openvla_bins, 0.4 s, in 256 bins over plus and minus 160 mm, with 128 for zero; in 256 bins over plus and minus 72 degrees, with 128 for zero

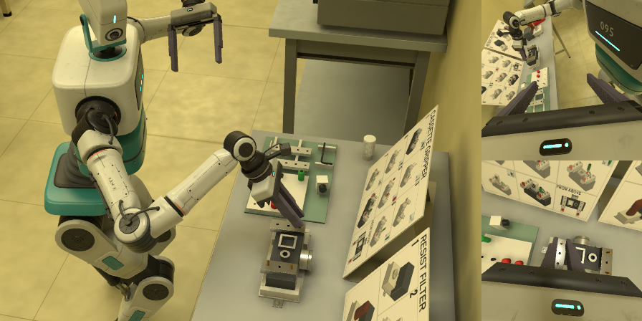R 141 143 1632, 55 68 48, -15 64 -75, 20. L -127 -279 1878, 6 98 -18, -92 12 37, 128. Base. Camera 1269, -2 -76 -65

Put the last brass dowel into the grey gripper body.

100 85 166 128 118 119 41 128 128 128 128 128 128 255 128 128 128
